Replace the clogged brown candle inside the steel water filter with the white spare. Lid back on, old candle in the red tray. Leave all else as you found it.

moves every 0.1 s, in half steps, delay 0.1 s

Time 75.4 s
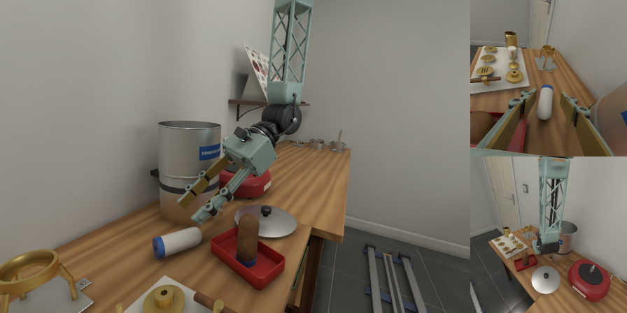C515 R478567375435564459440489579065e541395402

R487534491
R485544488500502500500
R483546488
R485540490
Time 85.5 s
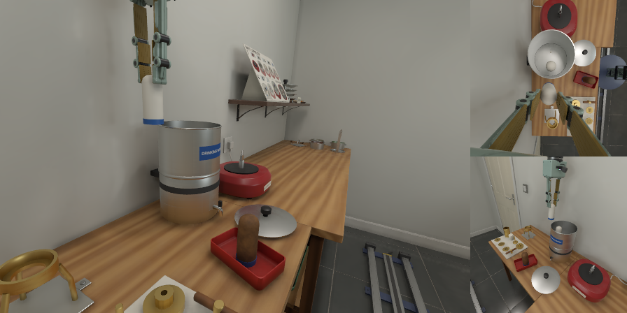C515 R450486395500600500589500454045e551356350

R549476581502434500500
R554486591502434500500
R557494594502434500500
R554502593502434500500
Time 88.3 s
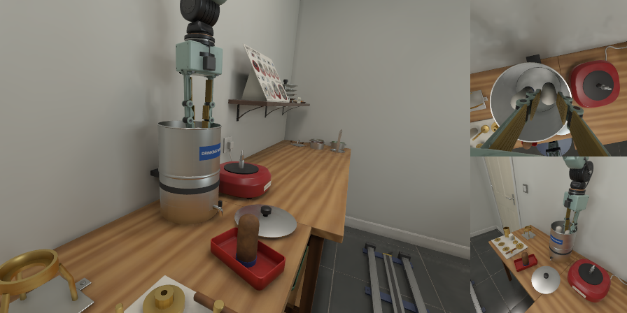C515 R471524429500600500574500567044e548369374

R500500500500546500500
R500500500500566500500
R500500500500576500500
R500500500500582500500
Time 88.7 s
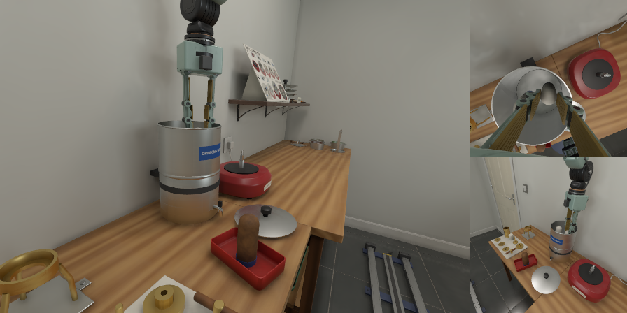C515 R471524429500600500590500543044e548369374

R500500500500582500500
R500500500500584500500
R500500500500584500500
R500500500500582500500
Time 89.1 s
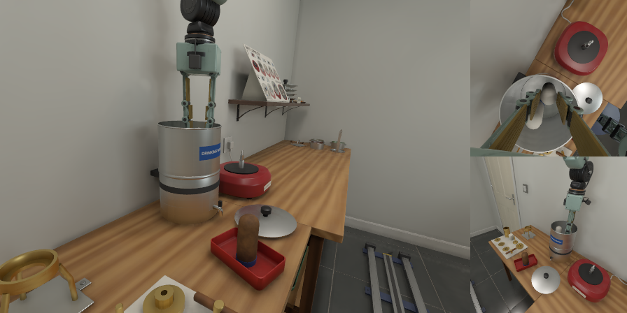C515 R471524429500600500597500474044e548369374

R500500500500582500500
R500500500500584500500
R500500500500584500500
R500500500500582500500
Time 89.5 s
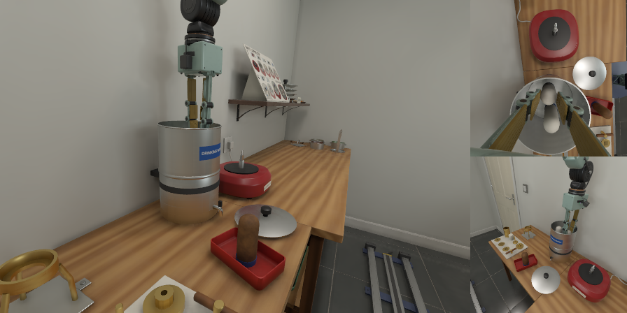C515 R471524429500600500563500423044e548369374

R500500500500582500500
R500500500500584500500
R500500500500584500500
R500500500500582500500
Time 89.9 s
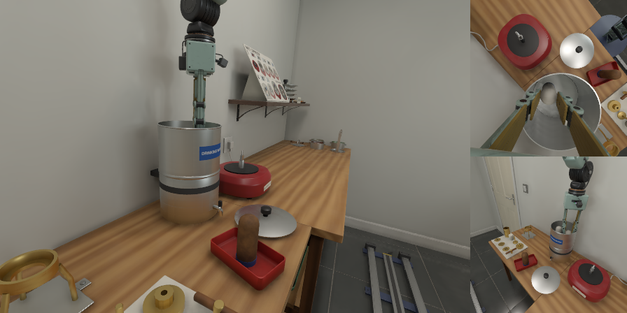C515 R471524429500600500514500401044e548369374

R500500500500582500500
R500500500500584500500
R500500500500584500500
R500500500500582500500
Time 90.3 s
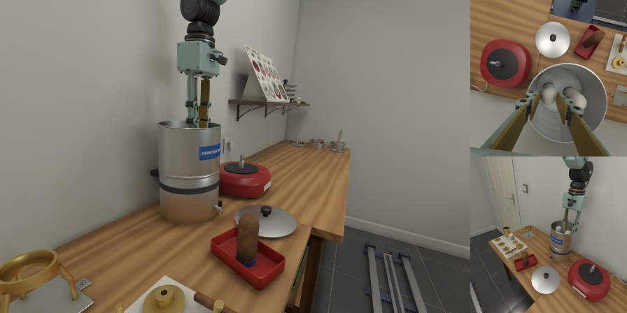C515 R471524429500600500453500412044e548369374

R500500500500582500500
R500500500500582500500
R500500500500584500500
R500500500500584500500
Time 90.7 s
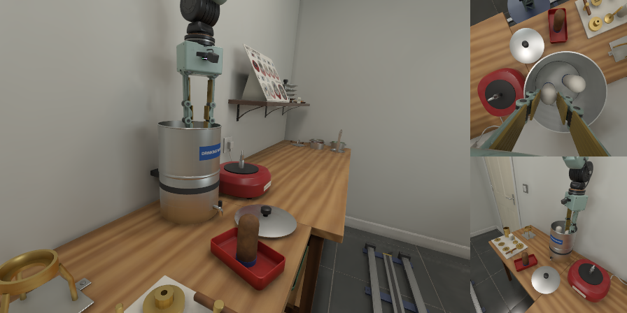C515 R471524429500600500411500455044e548369374

R500500500500582500500
R500500498500584500500
R500500498500584500500
R500500500500582500500
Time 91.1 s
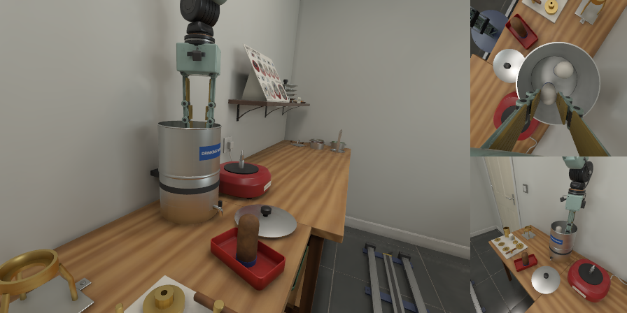C515 R471524429500600500401500517044e548369374

R500500500500582500500
R500500500500584500500
R500500498500584500500
R500500498500582500500
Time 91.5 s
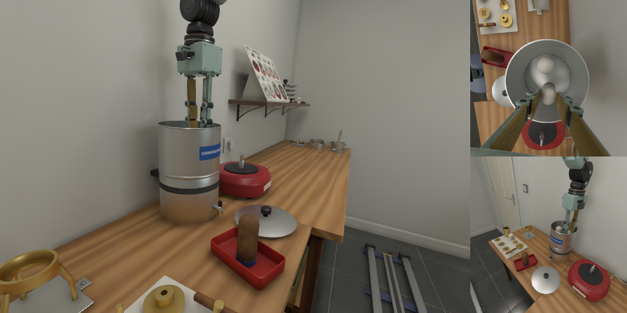C515 R471524429500600500430500571044e548369374

R500500500500582500500
R500500500500584500500
R500500500500584502500
R500500500500582502500
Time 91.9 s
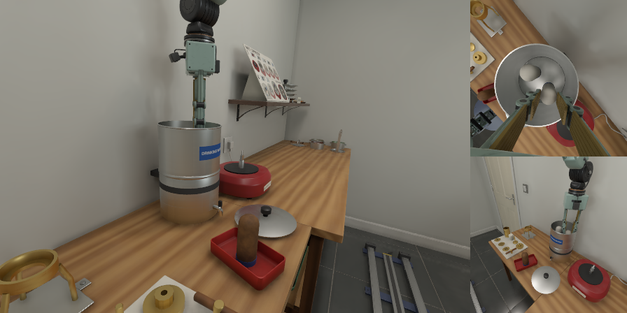C515 R471525429500600500484500599044e548369374

R500500500500570500500
R500500500500554500510
R500498500500530500508
R500494500500508500500
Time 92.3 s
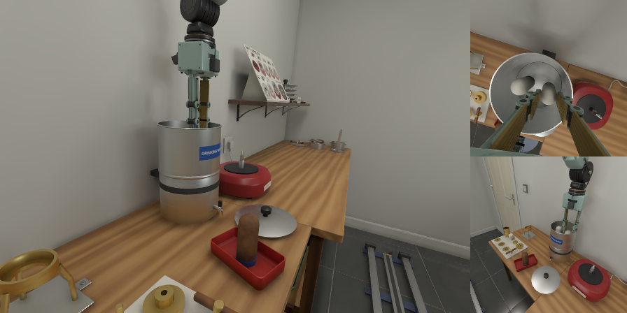C515 R471525429500600500538500592044e548369375

R500494500500480500500
R500496500500454500500
R500500500500434500500
R500500500500422500500
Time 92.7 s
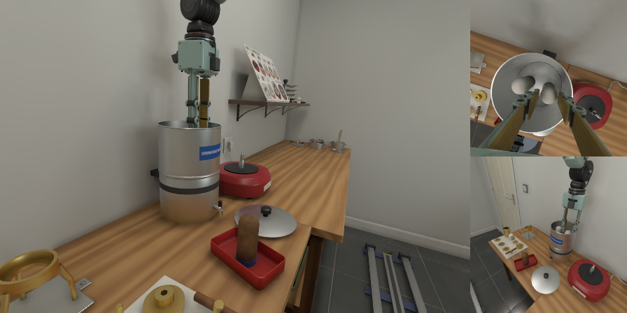C515 R471524429500600500525500597053e548368374

R500500500500418500500
R498500500500418500500
R500500500500418500500
R500500500500418500500
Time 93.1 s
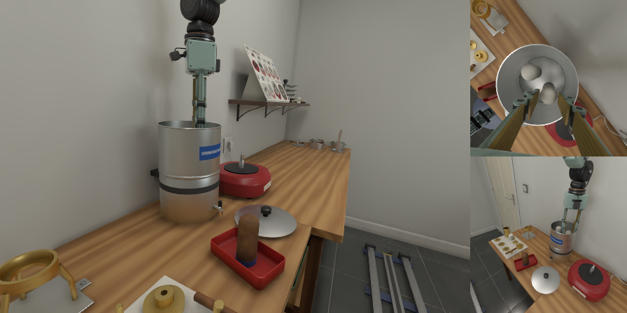C515 R471524429500600500466500594053e548368374

R500500500500418500500
R500500500500418500500
R500500500500418500500
R500500500500418500500
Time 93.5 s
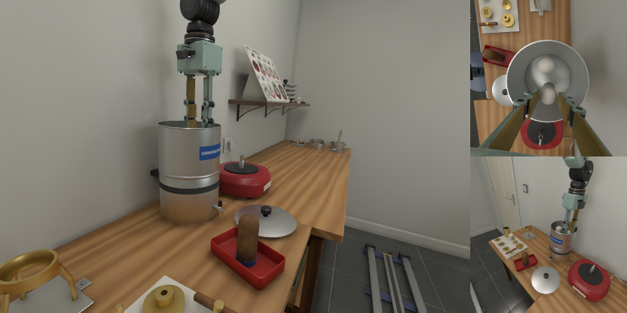C515 R471524429500600500414500551053e548368374

R500500500500418500500
R500500500500418500500
R500500500500418500500
R500500500500418500500
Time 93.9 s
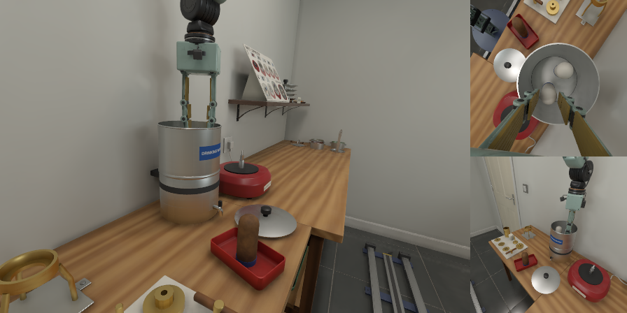C515 R471524429500600500400500499053e548368374

R500500500500418500500
R500500500500420500500
R500500500500420500500
R500500500500418500500
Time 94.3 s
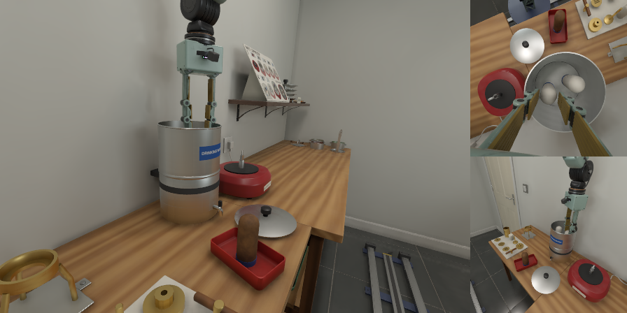C515 R471524429500600500419500441053e548368374

R500500500500418500500
R500500500500418500500
R500500500500418500500
R500500500500418500500
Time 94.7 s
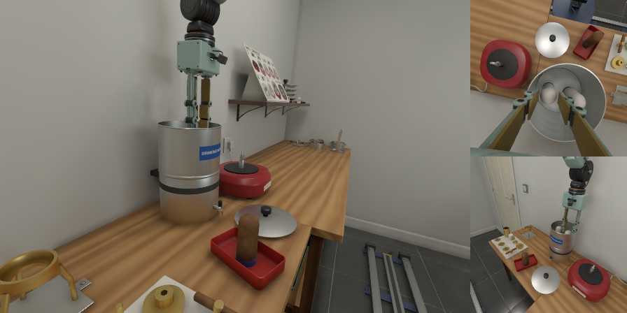C515 R471524429500600500468500405053e548368374

R500500500500418500500
R500500500500418500500
R500500500500418500500
R500500500500420500500
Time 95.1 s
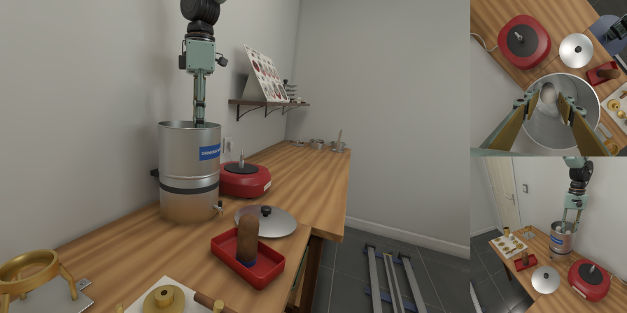C515 R471524429500600500536500407053e548368374

R500500500500430500500
R500500500500444500500
R500500500500470500500
R500500500500490500500
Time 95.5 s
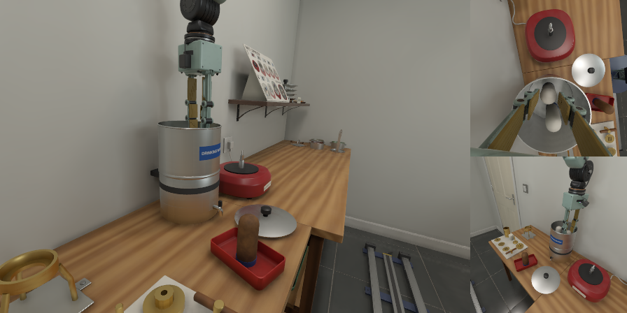C515 R471524429500600500575500434053e548368374

hold
hold
R500502500500502500460
R500502500500504500460
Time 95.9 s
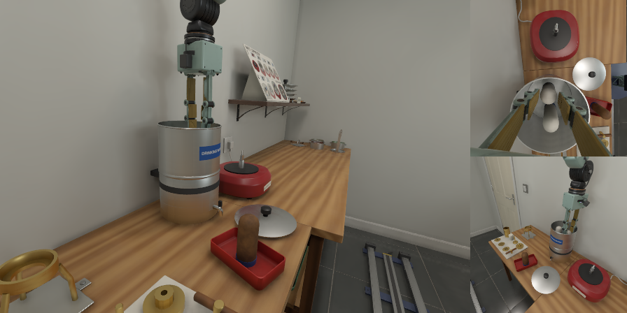C515 R471524429500600500576500435053e548368374

R500502500500522500460
R500500500500544500500
R500500500500564500490
R500500500500576500490
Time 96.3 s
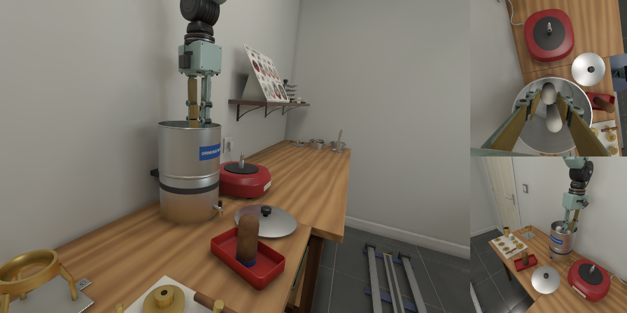C515 R471524429500600500564500423045e548369374

R500500500500582500490
R500500500502584500500
R500500500500582500500
R500500500500582500500
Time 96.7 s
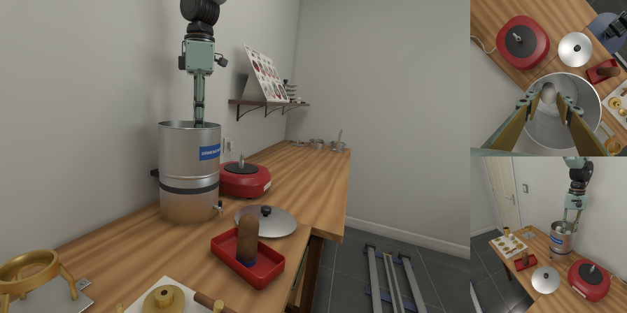C515 R471524429500600500502500400044e548369375

R500500500502582500500
R500500500500582500500
R500500500500582500500
R500500500500582500500
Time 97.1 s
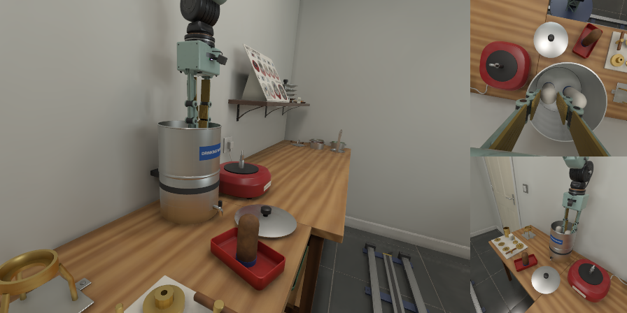C515 R471524429500600500444500417044e548369374

R500500498500582500500
R500500498500582500500
R500500498500582500500
R500500500500582500500
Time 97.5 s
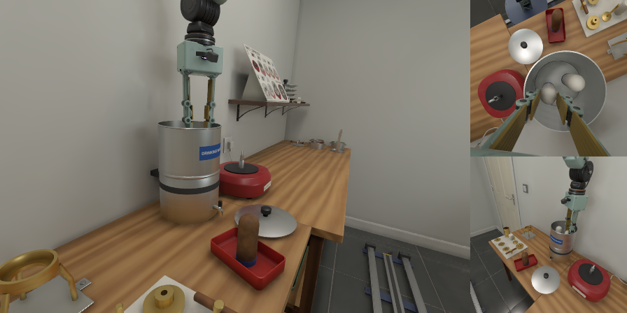C515 R471524429500600500409500458044e548368374

R500500500500582500500
R500500498500582500500
R500500498500582500500
R500500498500582500500
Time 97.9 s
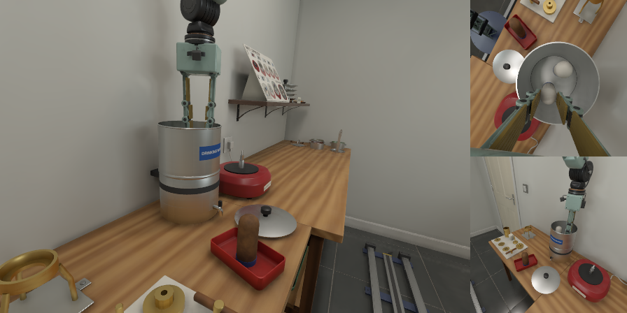C515 R471524429500600500403500526044e548368374

R500500498500582500500
R500500498498582500500
R500500500498582500500
R500500500500582500500
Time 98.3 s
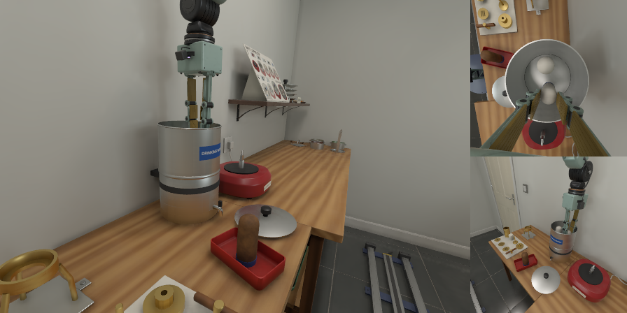C515 R471524429500600500430500572044e548368374

R500500498500582500500
R500500498500582500500
R500500498500582502500
R500500500500580502500
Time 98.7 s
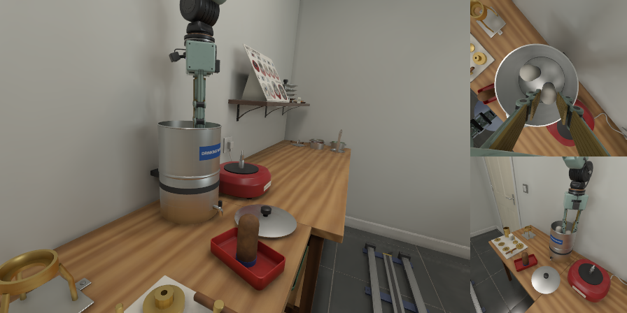C515 R471524429500600500485500599044e548369374

R500500500500570500500
R498500500500556500510
R498498500500530500508
R498496500500506500500
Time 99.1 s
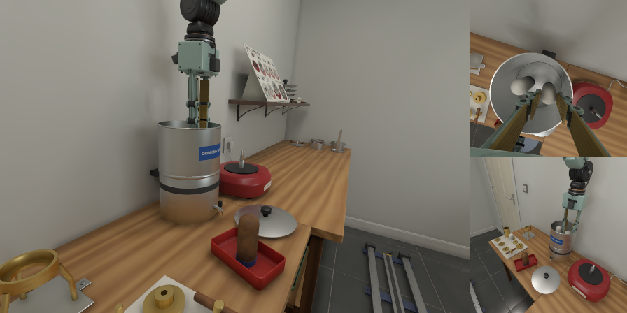C515 R471524429500600500536500593044e548368374

R500496500500478500500
R502498500500454500500
R500500500500436500500
R500500500500424500500
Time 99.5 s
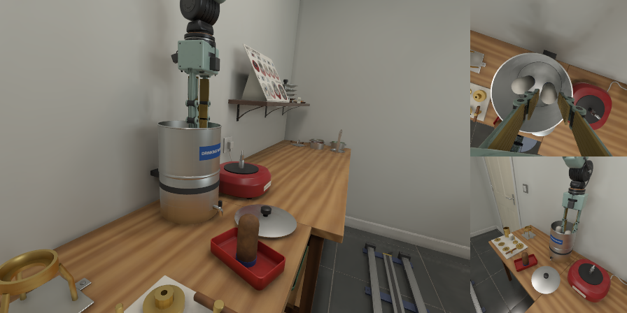C515 R471524429500600500524500597053e548368374

R500500500500418500500
R500500500500418500500
R500500500500418500500
R500500500500418500500
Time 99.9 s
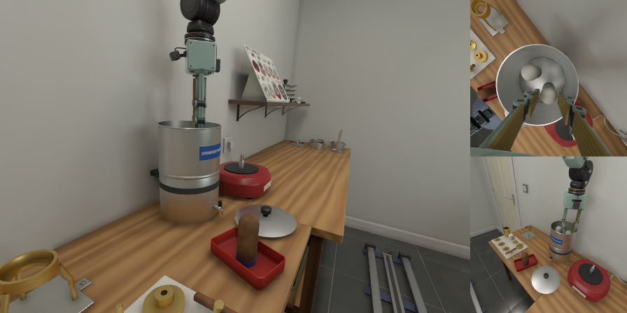C515 R471524429500600500459500591053e548368374

R500500500500418500500
R500500500500418500500
R500500500500418498500
R500500500500418500500
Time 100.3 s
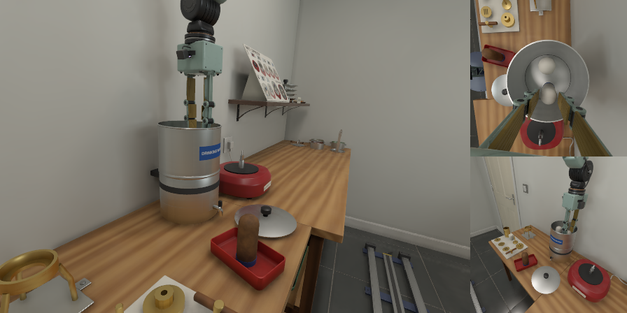C515 R471524429500600500414500551053e548368374

R498502500500418500500
R502500500500420500500
R500500500500418500500
R500500500500418500500
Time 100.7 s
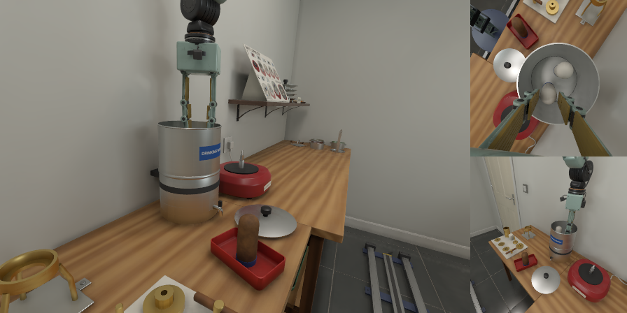C515 R471524429500600500400500500053e548368374

R500500500500418500500
R500500500500418500500
R500500500500418500500
R500500500500418500500
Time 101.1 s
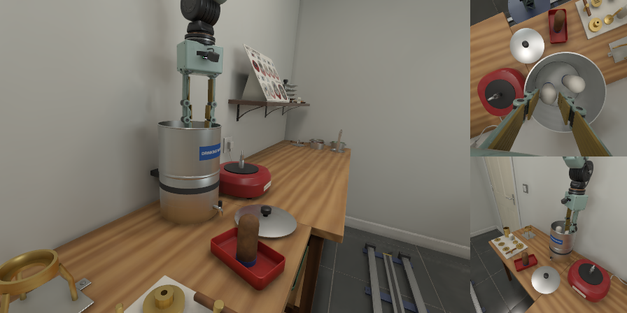C515 R471524429500600500424500435053e548368374

R500500500500418500500
R500500500500420500500
R500500500500420500500
R500500500500418500500
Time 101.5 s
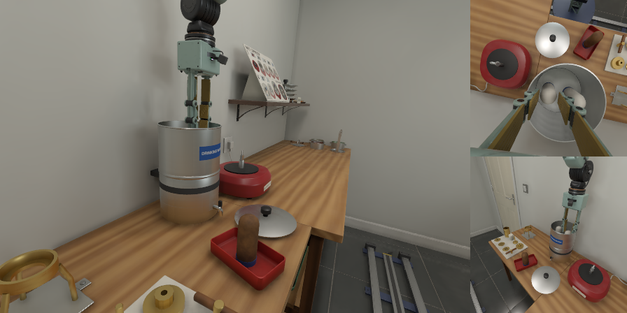C515 R471524429500600500467500405053e548368374

R500500502500418500500
R500500500500418500500
R500500500500418500500
R500500500502420500500
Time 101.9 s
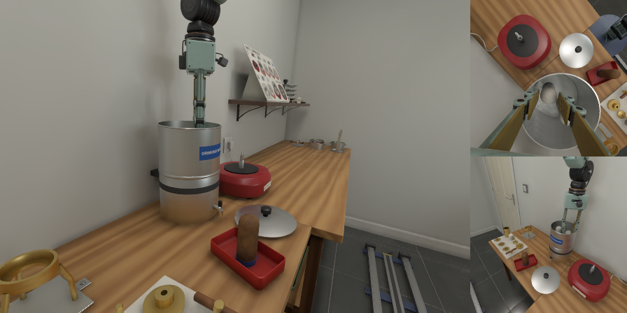C515 R471524429500600500528500404053e548368374

R500500500502430500500
R500500500500446500460
R500500500500468500460
R500502500500492500460
